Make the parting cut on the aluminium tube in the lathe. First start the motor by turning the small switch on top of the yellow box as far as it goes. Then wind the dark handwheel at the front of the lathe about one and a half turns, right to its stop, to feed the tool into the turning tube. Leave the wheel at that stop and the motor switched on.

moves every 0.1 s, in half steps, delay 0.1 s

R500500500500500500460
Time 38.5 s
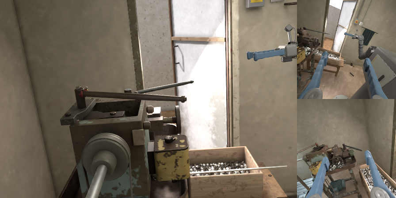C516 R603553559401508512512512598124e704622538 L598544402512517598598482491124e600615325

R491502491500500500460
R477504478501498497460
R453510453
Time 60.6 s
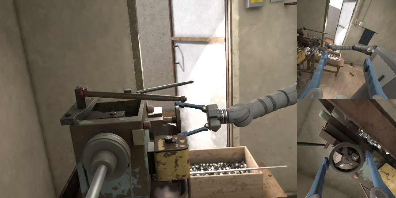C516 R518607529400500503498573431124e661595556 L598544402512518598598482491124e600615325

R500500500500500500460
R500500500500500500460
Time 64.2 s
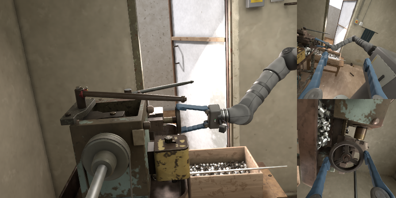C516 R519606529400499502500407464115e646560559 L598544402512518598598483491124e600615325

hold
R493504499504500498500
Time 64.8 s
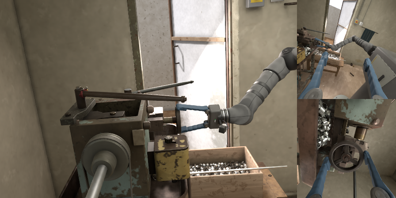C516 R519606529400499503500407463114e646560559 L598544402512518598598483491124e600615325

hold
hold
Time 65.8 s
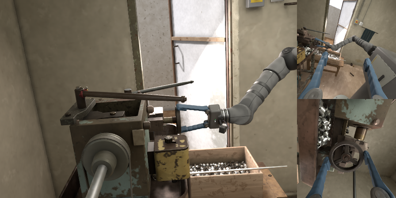C516 R519606529400499503500408462114e646560559 L598544402512517598598482491124e600615325

hold
R500500500500500500510
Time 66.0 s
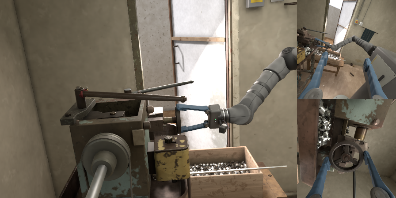C516 R519606529400499503500408462114e646560559 L598544402512517598598482491124e600615325

hold
hold
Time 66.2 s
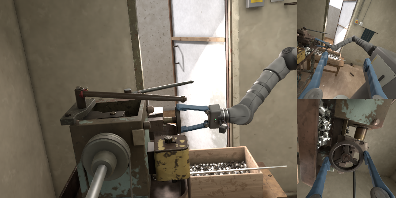C516 R519606529400499503500408462114e646560559 L598544402512517598598482491124e600615325

hold
hold
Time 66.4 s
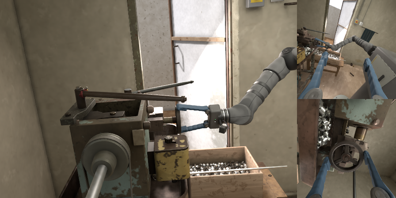C516 R519606529400499503500408462114e646560559 L598544402512517598598482491124e600615325

hold
R504502500
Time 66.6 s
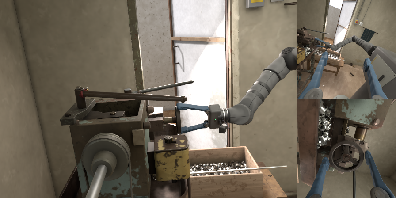C516 R519606529400499503500408462124e646560559 L598544402512517598598482491124e600615325

R514502498
R536504497
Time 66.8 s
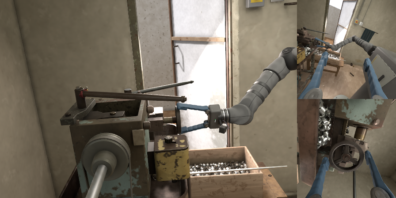C516 R519606529400499503500408462124e646560559 L598544402512517598598482491124e600615325

R566504495
R592502496e581512529
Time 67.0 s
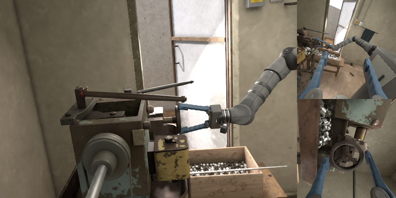C516 R521606529400499503500408462124e647560559 L598544402512517598598482491124e600615325

R611502494e600514532
R612500496
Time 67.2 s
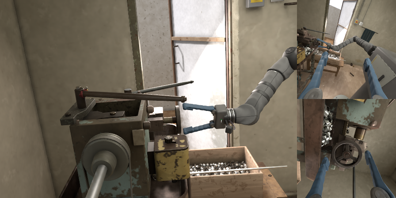C516 R527607529400499503499408462124e652561562 L598544402512517598598482491124e600615325

R597498496
R573498496
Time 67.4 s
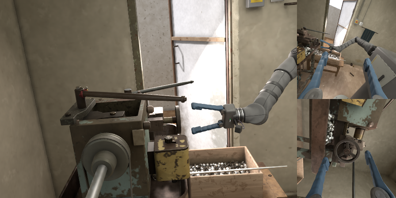C516 R536607529400500503499408462124e661562564 L598544402512517598598482491124e600615325

R543498498
hold
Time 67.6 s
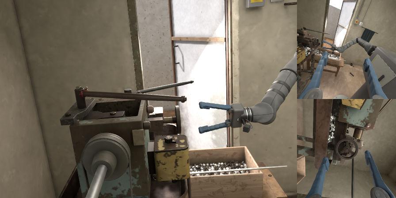C516 R542607528400500503499408462124e667562566 L598544402512517598598482491124e600615325

hold
R502500499
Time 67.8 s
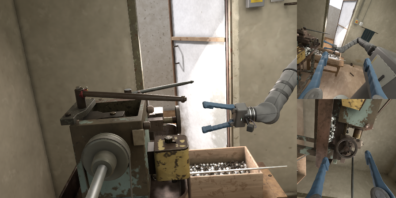C516 R545607528400499503499408462124e669562566 L598544402512517598598482491124e600615325

hold
hold
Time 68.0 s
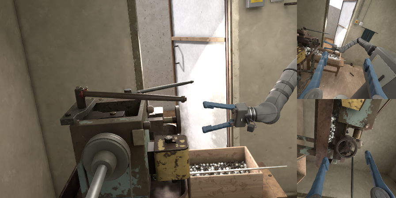C516 R545607528400499503500408462124e669562566 L598544402512517598598482491124e600615325

hold
hold
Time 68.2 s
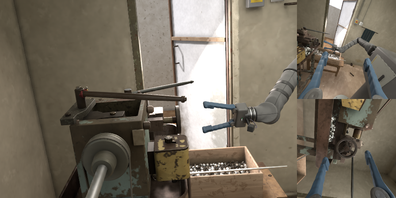C516 R545607528400499503500408462124e669562566 L598544402512517598598482491124e600615325

hold
hold
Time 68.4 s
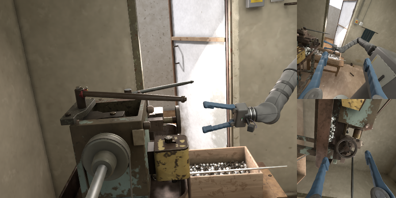C516 R545607528400499503500408462124e669562566 L598544402512518598598482491124e600615325

hold
hold
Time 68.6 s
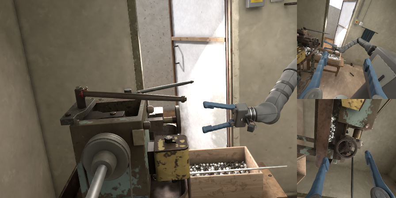C516 R545607528400499503500408462124e669562566 L598544402512518598598482491124e600615325

hold
hold
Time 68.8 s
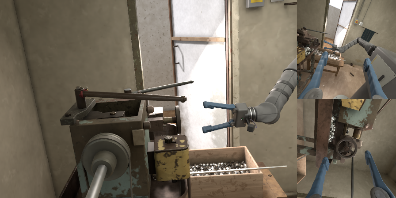C516 R545607528400499503500408462124e669562566 L598544402512518598598482491124e600615325

hold
hold
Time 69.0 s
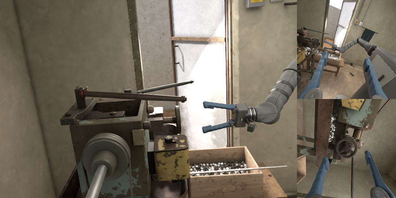C516 R545607528400499503500408462124e669562566 L598544402512518598598482491124e600615325

hold
hold
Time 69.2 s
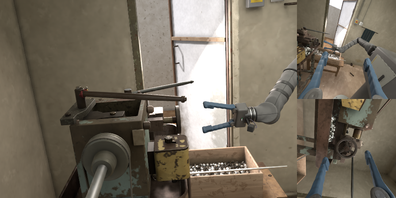C516 R545607528400499503500408462124e669562566 L598544402512518598598482491124e600615325

hold
hold
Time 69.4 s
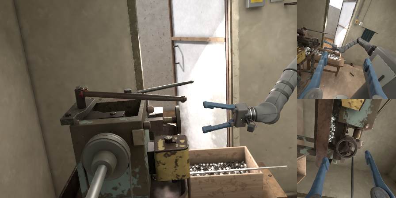C516 R545607528400499503500408462124e669562566 L598544402512518598598482491124e600615325

hold
hold
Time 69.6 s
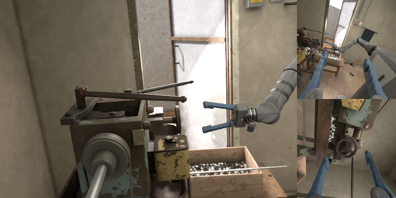C516 R545607528400499503500408462124e669562566 L598544402512518598598482491124e600615325

hold
hold
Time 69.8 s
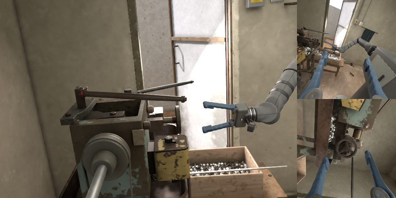C516 R545607528400499503500408462124e669562566 L598544402512517598598482491124e600615325

hold
hold
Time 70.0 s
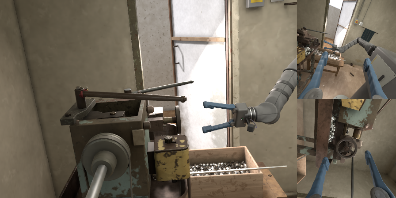C516 R545607528400499503500408462124e669562566 L598544402512517598598482491124e600615325

done
